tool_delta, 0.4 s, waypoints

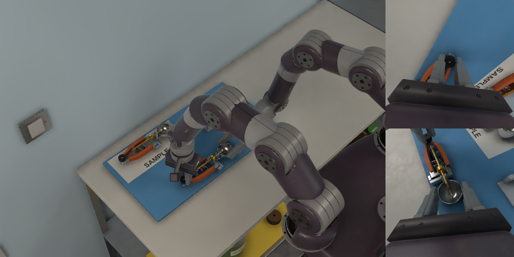R 69 1405 1049, -68 65 -34, -44 1 90, 51. L -69 1399 932, -1 100 1, -91 -1 42, 23. Base. Camera 1446, -2 78 63, 100 3 0

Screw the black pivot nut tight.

R501500500500500500494 L500500500499500543477 B500500500
